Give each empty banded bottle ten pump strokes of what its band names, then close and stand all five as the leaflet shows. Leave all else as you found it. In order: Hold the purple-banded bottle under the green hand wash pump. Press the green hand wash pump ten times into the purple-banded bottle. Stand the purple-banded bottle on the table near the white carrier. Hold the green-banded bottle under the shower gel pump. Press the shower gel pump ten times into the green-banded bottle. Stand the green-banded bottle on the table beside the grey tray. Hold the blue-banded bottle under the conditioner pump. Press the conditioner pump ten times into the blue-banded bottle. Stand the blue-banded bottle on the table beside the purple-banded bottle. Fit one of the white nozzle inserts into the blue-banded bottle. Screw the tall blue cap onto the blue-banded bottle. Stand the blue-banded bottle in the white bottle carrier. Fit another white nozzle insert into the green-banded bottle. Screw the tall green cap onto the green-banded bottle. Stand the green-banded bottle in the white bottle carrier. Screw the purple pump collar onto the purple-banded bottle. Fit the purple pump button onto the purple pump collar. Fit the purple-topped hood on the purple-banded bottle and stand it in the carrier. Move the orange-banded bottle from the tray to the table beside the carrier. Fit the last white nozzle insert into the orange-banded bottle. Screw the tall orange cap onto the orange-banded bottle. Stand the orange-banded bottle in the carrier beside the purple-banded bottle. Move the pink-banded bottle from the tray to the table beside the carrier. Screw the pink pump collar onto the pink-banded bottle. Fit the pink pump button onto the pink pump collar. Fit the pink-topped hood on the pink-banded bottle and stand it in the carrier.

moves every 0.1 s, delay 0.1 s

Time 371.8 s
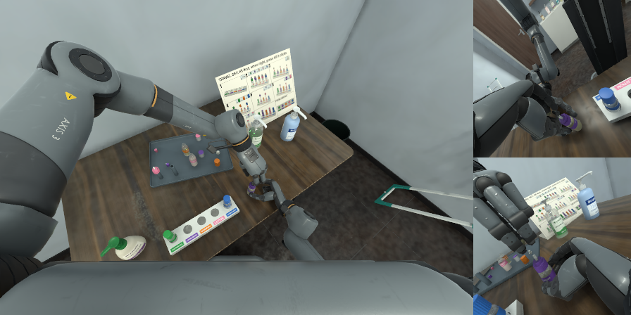C557 R517672322412541524526500596027t516522624i525566625m506565625r486543557e573615211 L512648324507600503432502574021t517473623i525435624m506435624r487460567e436544313 E500557

Rt501489500i501514500m500515500r500499505 L447503519499483499500t500498500i500501500m500501500r500500499
Rt501493500i501510500m500511500r500499505 L441504520499481499500t501490497i500504499m500505498r500500499
Rr500499504 L440504521499480499500t499508503i500494502m500496502r500500502
Rr500499504 L439503522499480499500
Rr500499502 L440503522500481499500
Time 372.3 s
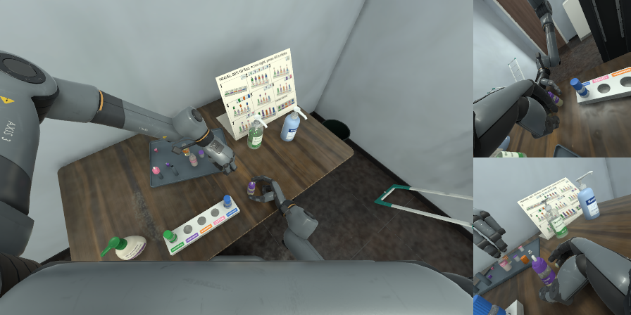C557 R517672322412541524526500596054t517511623i527582625m506582625r487541565e573615211 L484649334508600504412505548007t518463621i525440623m506439623r487460565e412544306 E500557

L439504521500481499500e468500478
L438504522499480499500
L440504522499480499500
L441504521499480499500
L439503522499480499500
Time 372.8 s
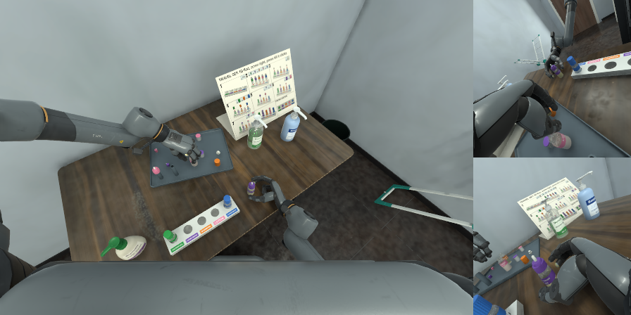C557 R517672322412541524526500596055t517511623i527582625m506582625r487540567e573615211 L451651347509599506401508512019t517471624i525435625m506436625r487460567e395545294 E500557

L446504520500482499500
L456507515500485500500
L471513510500487500500
L485523506500487500500
L494527502500489500500
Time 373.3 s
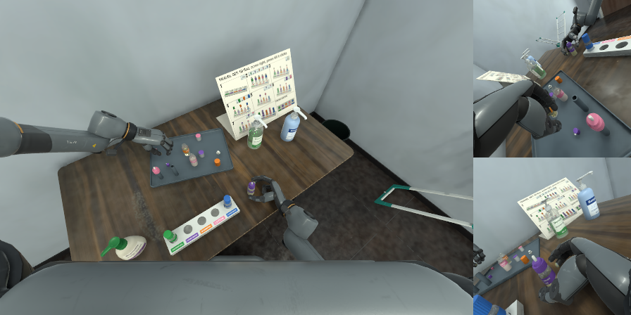C557 R517672322412541524526500596055t517511623i527582625m506582625r487540567e573615211 L424655357508599507403510479019t517471624i525435625m506435625r487460567e389551287 E500557

L499524501501492500500
L501515500501496500500
L501506499
L501501500
hold
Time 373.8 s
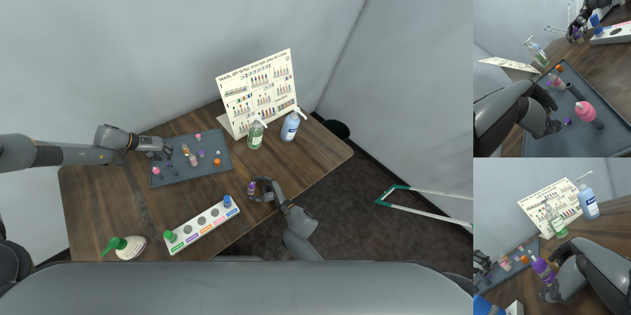C557 R517672322412541524526500596055t517511623i527582625m506582625r487540567e573615211 L422665357508599508406510467019t517471624i525435625m506435625r487460567e389558286 E500557

hold
hold
hold
L500500500500499500500
hold
